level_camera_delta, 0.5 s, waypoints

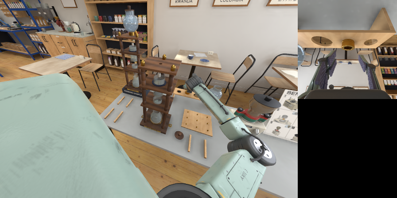R 324 464 649, 30 64 70, -92 1 38, 64. Base. Head 48 42. Camera 616, 0 67 75, 100 0 0

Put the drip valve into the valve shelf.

R497525500500500500500 B500500500 E499500
